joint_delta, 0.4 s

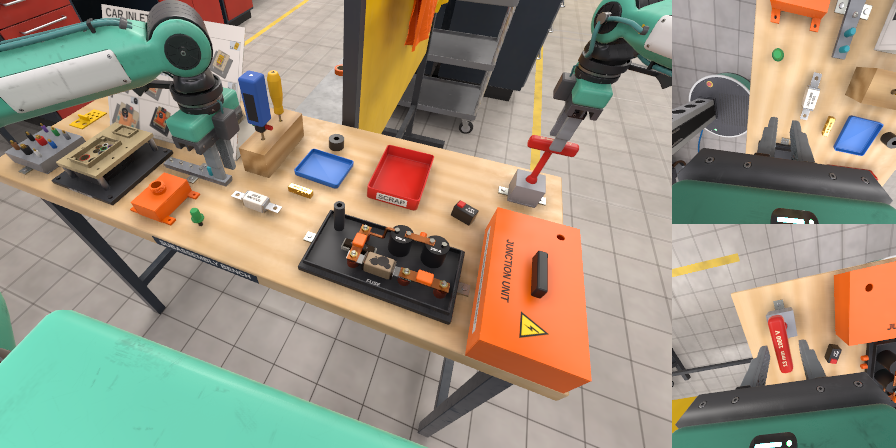R joints 103 22 -110 55 -72 86 -55, 772 -210 165, -1 -1 -100, -100 8 1, 42. L joints 96 70 -87 119 96 -96 -44, 483 354 169, 0 0 -100, 100 -6 0, 18. Torso joints 660. Base. Camera 129 26 546, 60 21 -77, 32 -95 0

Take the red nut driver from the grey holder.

R451499494499478453497500 B500500500
